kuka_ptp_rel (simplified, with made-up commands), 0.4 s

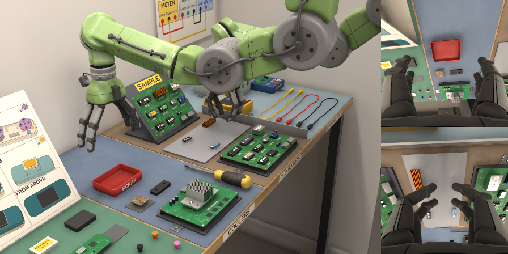R joints -13 -1 36 63 141 121 -35, 497 -91 64, -2 5 -100, -99 -11 1, 29, tips 18 -23 146, 18 22 146, -18 23 147, -18 -23 146. L joints 16 2 53 50 132 132 -154, 530 330 150, 0 0 -100, 0 -100 0, 126, tips 18 74 147, 18 -74 147, -18 -74 147, -18 74 147. Torso joints 834. Base. Camera -306 954 647, 61 -67 -43, -75 -66 -3

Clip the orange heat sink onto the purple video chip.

R: PTP_REL {A1 1.55, A2 14.76, A3 -8.28, A4 -12.04, A5 2.29, A6 -8.02, A7 2.94}
L: PTP_REL {A1 0.01, A2 -0.16, A3 0.13, A4 0.10, A5 -0.04, A6 0.07, A7 -0.06}
